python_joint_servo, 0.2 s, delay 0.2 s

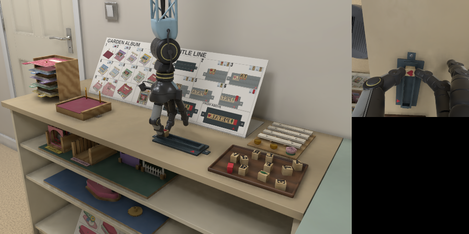R joints -17 80 -1 98 31 3 -38, 596 153 844, -1 0 -100, 91 40 0, 20, tips 0 -24 175, 30 99 175, 0 20 177, -30 99 175. Torso joints 898. Camera 34 -736 1302, 53 77 -37, 83 -56 2
arm.servo_j([-0.298, 1.402, -0.023, 1.704, 0.549, 0.048, -0.670])
arm.gripper.move(0.020)
arm.move_thumb(0.000, -0.024, 0.175)
arm.move_index(0.030, 0.099, 0.175)
arm.move_middle(0.000, 0.020, 0.177)
arm.move_ring(-0.030, 0.099, 0.175)
torso.move(0.898)

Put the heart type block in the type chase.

arm.servo_j([-0.297, 1.409, -0.021, 1.699, 0.548, 0.044, -0.670])
arm.gripper.move(0.006)
arm.move_thumb(0.000, -0.012, 0.171)
arm.move_index(0.030, 0.098, 0.175)
arm.move_middle(0.000, 0.004, 0.171)
arm.move_ring(-0.030, 0.098, 0.175)
